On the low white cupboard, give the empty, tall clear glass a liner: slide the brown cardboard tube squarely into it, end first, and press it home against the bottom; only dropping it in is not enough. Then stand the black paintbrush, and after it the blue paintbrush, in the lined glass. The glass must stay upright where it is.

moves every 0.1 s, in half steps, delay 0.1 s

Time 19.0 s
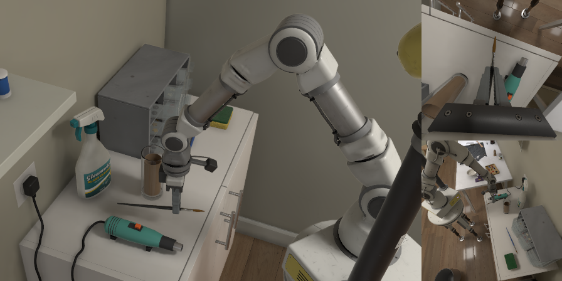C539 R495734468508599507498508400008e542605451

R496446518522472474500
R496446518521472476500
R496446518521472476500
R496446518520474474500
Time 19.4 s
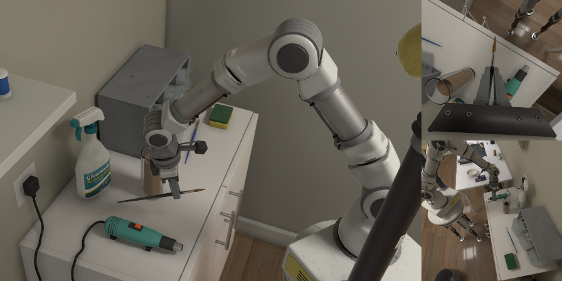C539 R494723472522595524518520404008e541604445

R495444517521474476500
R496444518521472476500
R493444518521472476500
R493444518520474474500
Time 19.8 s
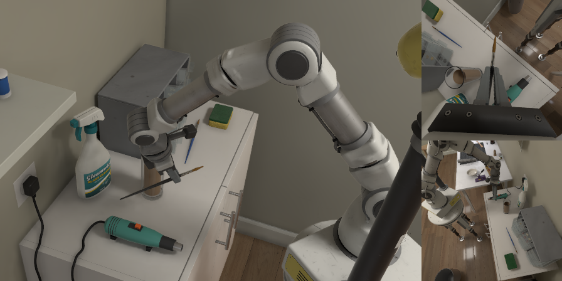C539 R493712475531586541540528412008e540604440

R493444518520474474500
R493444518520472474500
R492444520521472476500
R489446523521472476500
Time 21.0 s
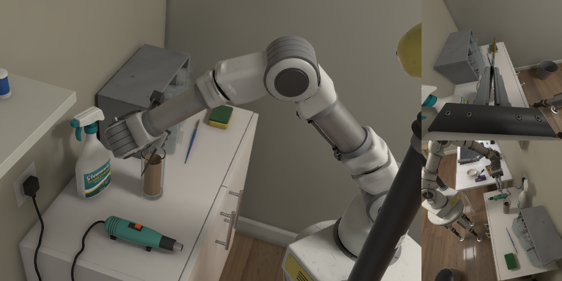C539 R486682490528543586590520461008e537606430

R474464538521472476500
R474466538521472476500
R474468538520474477500
R475472537518476479500
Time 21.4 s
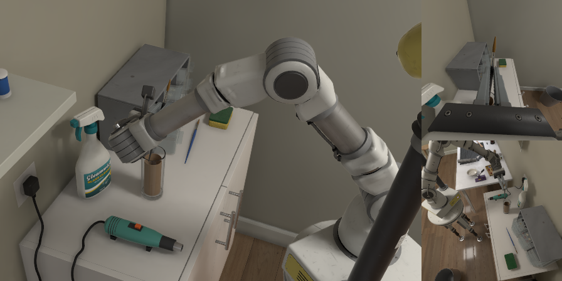C539 R481675497516526595598509481008e537606430

R479480530514480483500
R485486521510486487500
R492494511
R497498506501498499500
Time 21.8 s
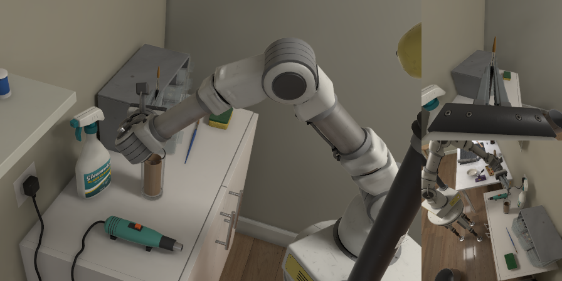C539 R477672503507517598600499493008e537606430

hold
hold
hold
R500514500
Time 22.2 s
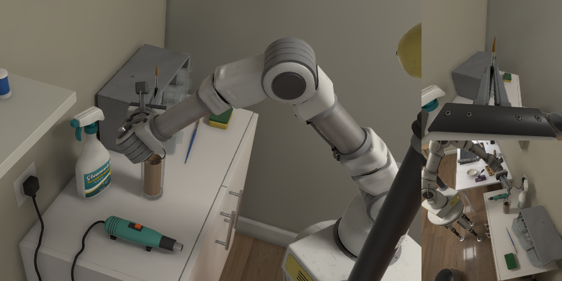C539 R477672503507516598600499493008e537606430

R500534500
R500562500
R500582500
R500594500
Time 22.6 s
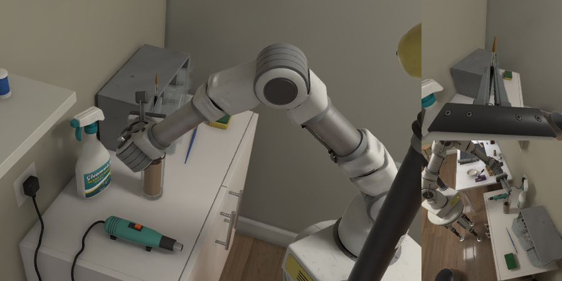C539 R477682503507516598600499493008e532611430

R500600500
R500600500
R500596500
R500582500
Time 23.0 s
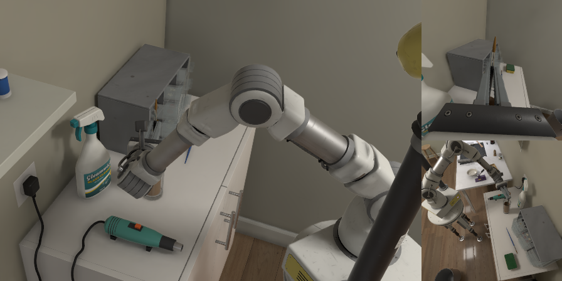C539 R477701503507516598600499493008e523623430

R500564500
R500544500
R501528499
R501516499
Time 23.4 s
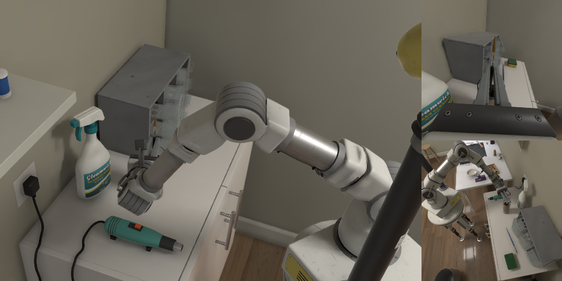C539 R477711503507516598600499493008e520630430

R500506500500500500514
hold
hold
hold
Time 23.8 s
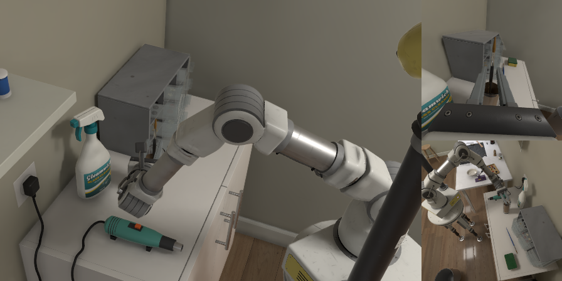C539 R477712503507516598600499493022e519631430

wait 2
R498496482
R500494466497500500500
R510490462490498502500
R525488477482498504500
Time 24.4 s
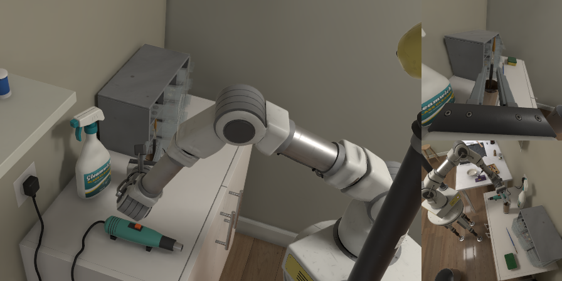C539 R477711498506519598600499494022e521628428

R544488515472498509500
R554494550463500509500
R564496574460500509500
R563496576459498510500
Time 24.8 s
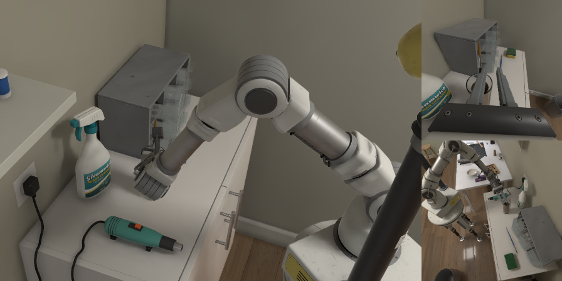C539 R487709505504540592600503494022e531613437

R559500574459498510500
R552506576459498510500
R545516575459498510500
R542522577459498510500
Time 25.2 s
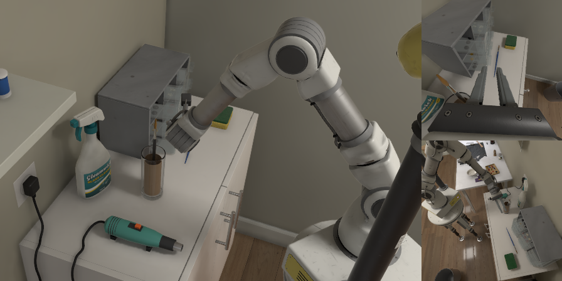C539 R499711522498566575599510494022e545602449

R533528577459498510500
R528536578459498510500
R519544578458498512500
R515552579459498510500
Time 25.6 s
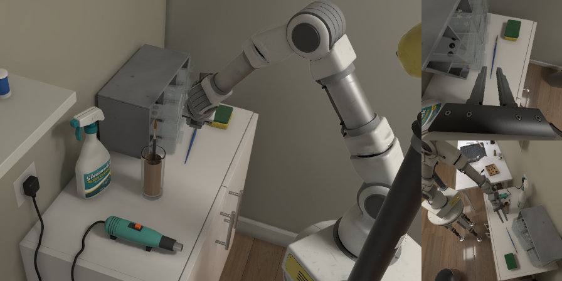C539 R503717535493582557599514492022e554602465

R511554581459496510500
R511556581459496510500
R512554582459496510500
R511554578459498510500
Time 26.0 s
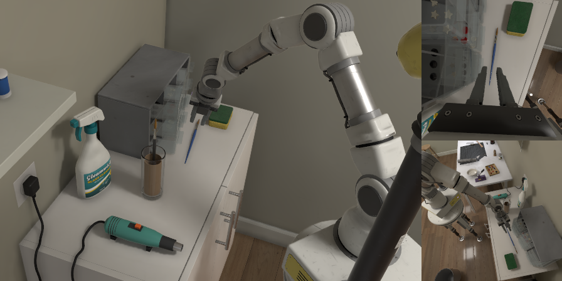C539 R505728551487594532598518489022e567614492

R511552575461498512500
R511548569463498512500
R509538556472496509500
R505526538480498506500
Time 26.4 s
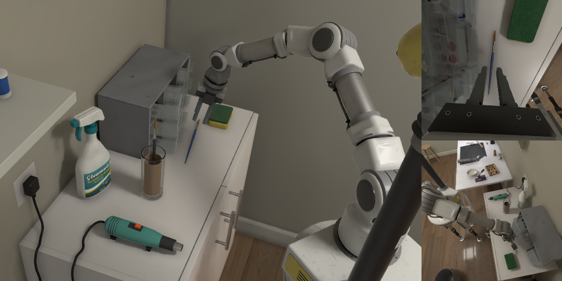C539 R507737565480598508597521485022e577636509

R502514521
R500504508496500501500
hold
hold
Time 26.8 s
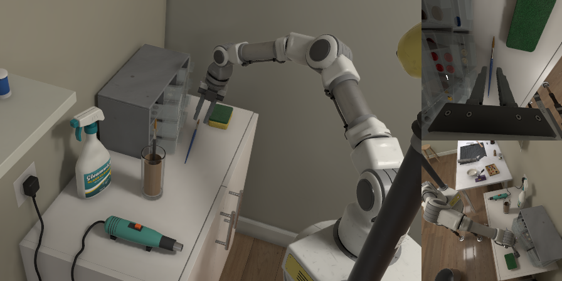C539 R508739567478598503596522485022e578642512

hold
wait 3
R497518500
R493536501
R487556502
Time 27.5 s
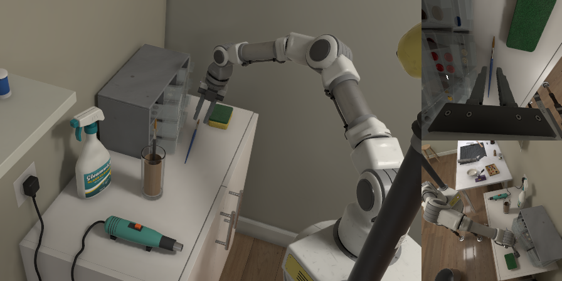C539 R507741567478598503596522485022e577644512

R487558504
R490550502
R493534501
R496516499
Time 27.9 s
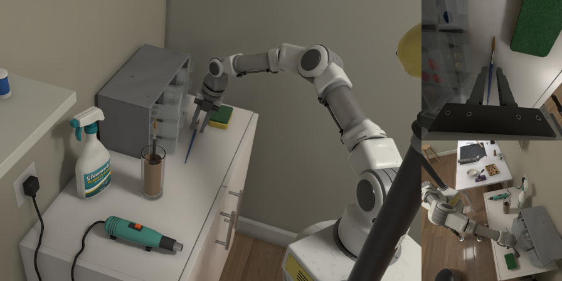C539 R505751568479598503596522485022e574651513

hold
R500502500500500500478
hold
hold
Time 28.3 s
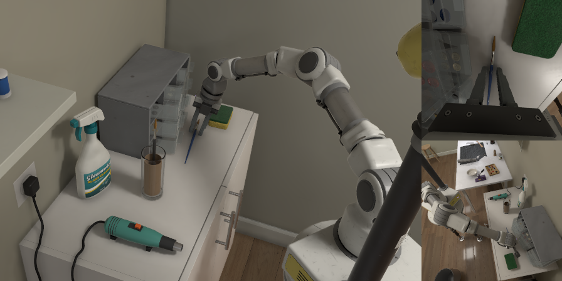C539 R505752568479598503596522485014e573652513

hold
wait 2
R503482500
R507464496503500500500
R511438486510500498500
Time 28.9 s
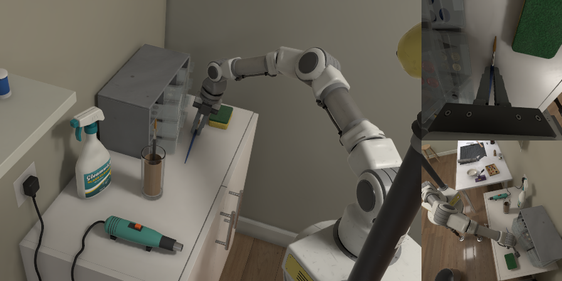C539 R505750568479598503596522485008e574649513

R514424472520500497500
R511410457530500493500
R511408446535500493500
R511406440538502493500
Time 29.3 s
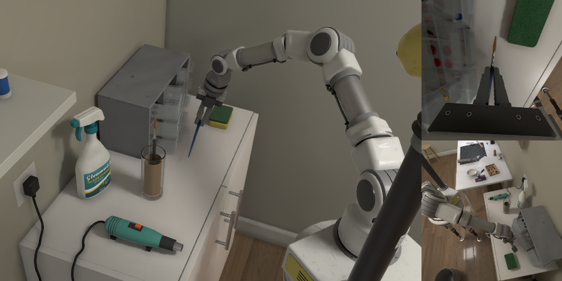C539 R507736562481597518597521488008e575625503

R514406440541502493500
R512406442540502491500
R511406440540502491500
R512404442540502491500e468422365
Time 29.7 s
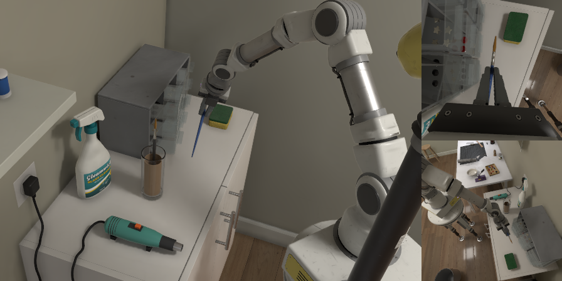C539 R510717550486589544598519493008e567602477

R509404439541502493500e483436371
R506408442541502493500
R501414439541502493500
R492420439541502493500
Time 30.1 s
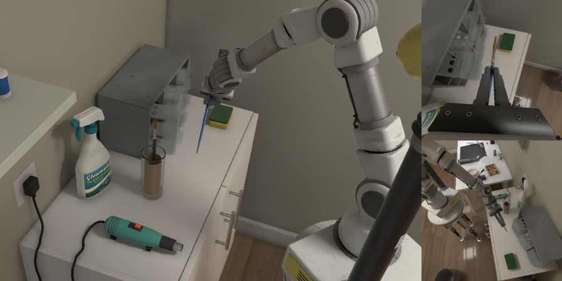C539 R511698538490574566599516497008e565591455

R484426439541504493500
R474434438541504493500
R465440435540502494500
R457450435541502493500
